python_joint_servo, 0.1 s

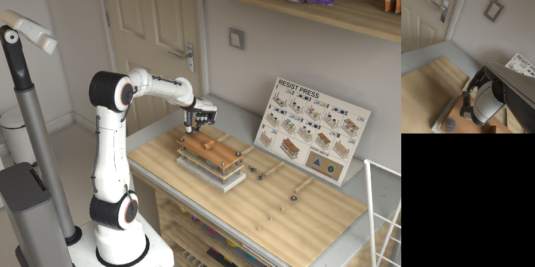R joints -31 8 116 -20 23 19, 565 306 130, -1 5 -100, 95 32 0, 6, tips 25 46 155, 25 84 157, 9 64 89, -14 61 79, -31 60 72. Torso joints 495. Base. Camera -288 -1033 1185, 45 69 -56, 82 -58 -5
arm.servo_j([-0.533, 0.132, 2.017, -0.350, 0.410, 0.329])
arm.gripper.move(0.006)
arm.move_thumb(0.025, 0.046, 0.155)
arm.move_index(0.025, 0.084, 0.157)
arm.move_middle(0.009, 0.064, 0.089)
arm.move_ring(-0.014, 0.061, 0.079)
arm.move_little(-0.031, 0.060, 0.072)
torso.move(0.495)
base.move(0.000, 0.000, 0.000)

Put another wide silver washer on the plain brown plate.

arm.servo_j([-0.532, 0.136, 2.019, -0.350, 0.404, 0.332])
arm.gripper.move(0.000)
arm.move_thumb(0.026, 0.053, 0.152)
arm.move_index(0.026, 0.078, 0.154)
arm.move_ring(-0.015, 0.061, 0.079)
